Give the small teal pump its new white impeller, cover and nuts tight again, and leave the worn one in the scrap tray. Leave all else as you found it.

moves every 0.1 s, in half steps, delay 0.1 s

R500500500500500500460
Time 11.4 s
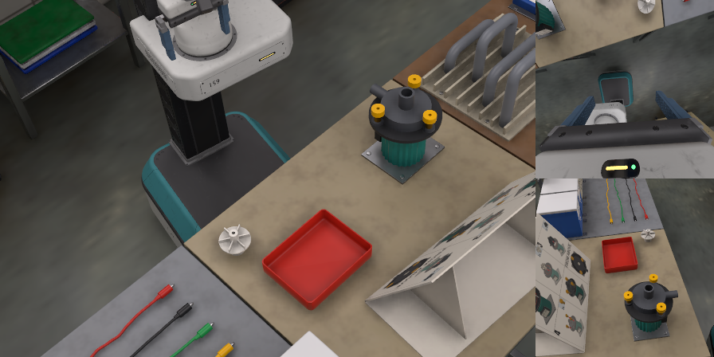C552 R442761542500600500416500446110e428700633

R516504500500506500460
R541508498500518500460
R573516496500530500460
R599522494500542500467
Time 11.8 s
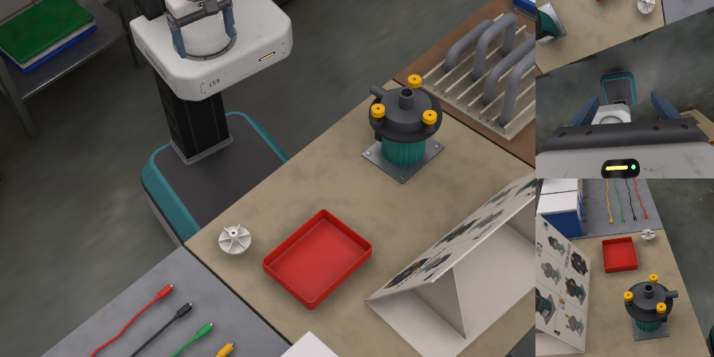C552 R448762542500600500412500453088e428700632

R612524494500548500500
R617526494500550500500
R617526494498550499500
R620526493500550497500
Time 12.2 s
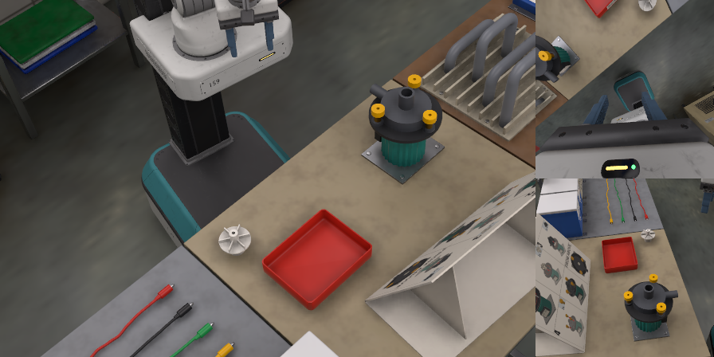C552 R471767541499600500401499485060e432700625

R620526493500552497500
R620528493500552497500
R620528493498552499500
R619526495498550499500
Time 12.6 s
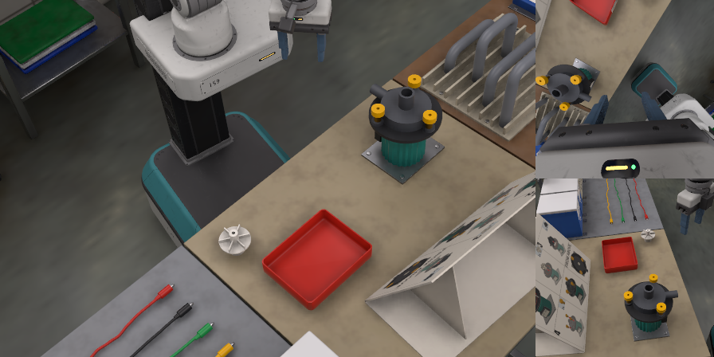C552 R495773540500600500402500522060e441702616

R620526493501550498500
R619526492500552497500
R616526492500550497500
R610526496498548499500
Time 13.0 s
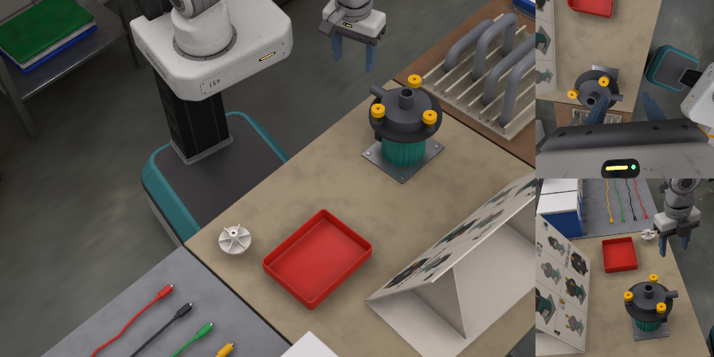C552 R520778539500600500417500555060e454708606

R592522496500540500500
R569516495500530497500
R539508496500518497500
hold
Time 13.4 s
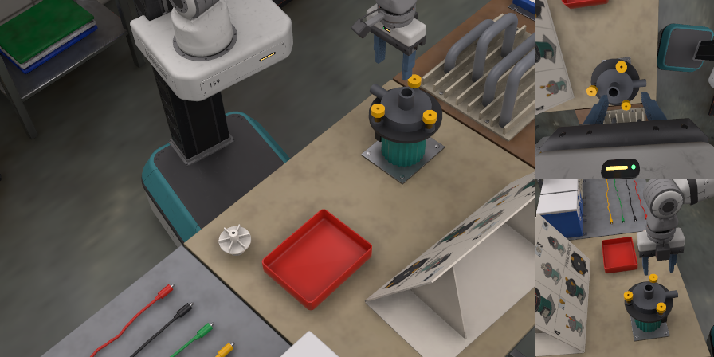C552 R537782538500600500434500575060e467715599

hold
hold
hold
hold
R517496517500528500482
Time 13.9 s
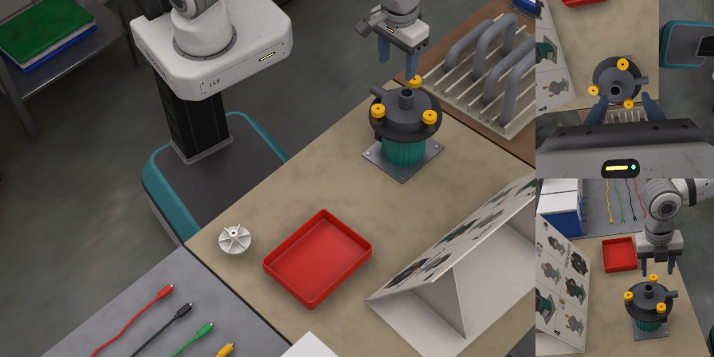C552 R538782538500600500435500576060e468716599

R536496535500558500500
R547516547500582500500
R544542544500594500500
R530566533500598500500
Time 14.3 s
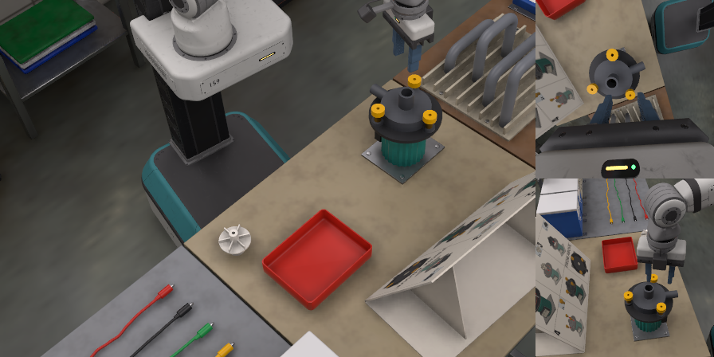C552 R544783544500600500465500594042e471716601

R517576520500594500500
R508564509498570499500
R503548503498542499500
R500538500500520500500
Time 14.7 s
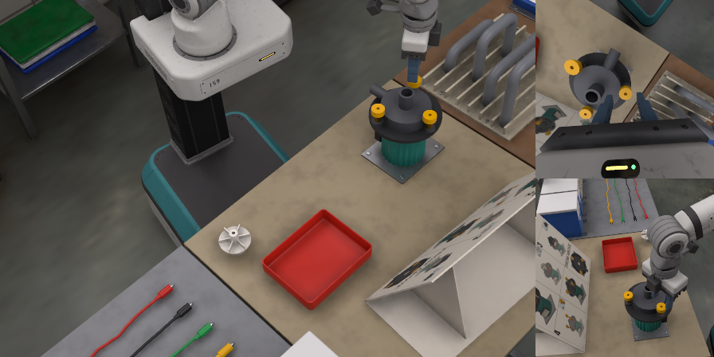C552 R548797549500600500527500596042e475718601

R500532500
R500518500
hold
hold
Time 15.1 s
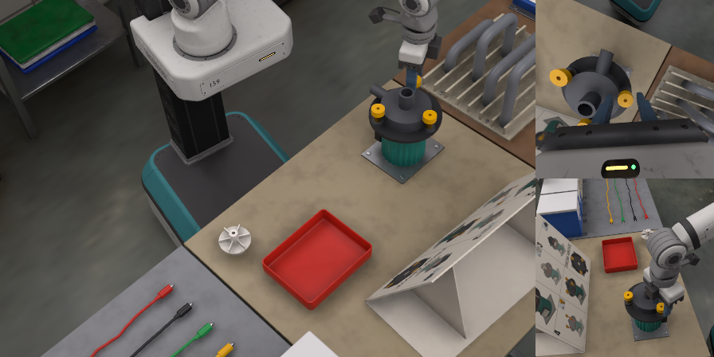C552 R549804549500600500535500594042e476719600

hold
hold
R500500500500500500474
hold
hold
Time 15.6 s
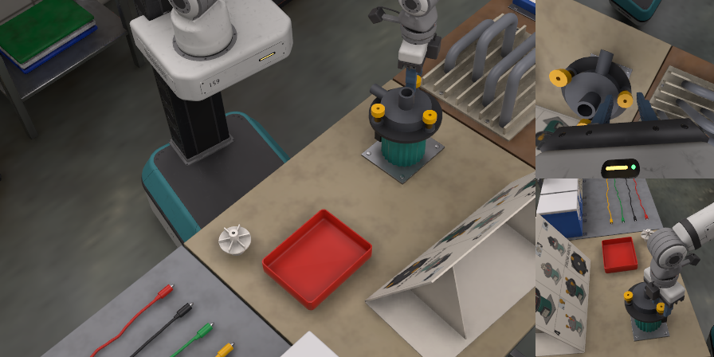C552 R549804549500600500535500594042e476719600

hold
hold
hold
R498498499500474500500
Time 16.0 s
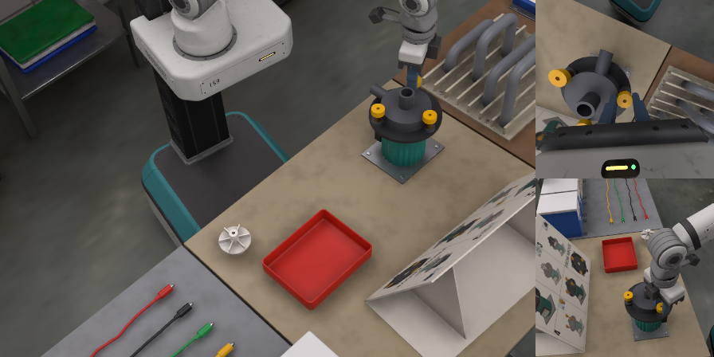C552 R549804549500600500535500594026e476719600

R500498500500426500500
R500498500500390500500
R500498500500378500500
R500498500500376500500
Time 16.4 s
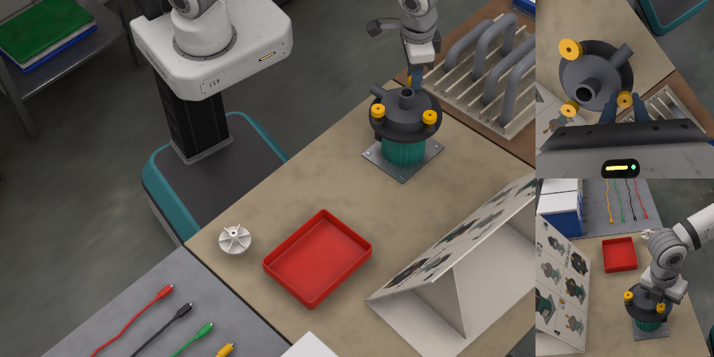C552 R549804549500600500480500598026e476719600

R500498500500376500500
R500498500502376501500
R499498502502376501500
R499498502502376501500
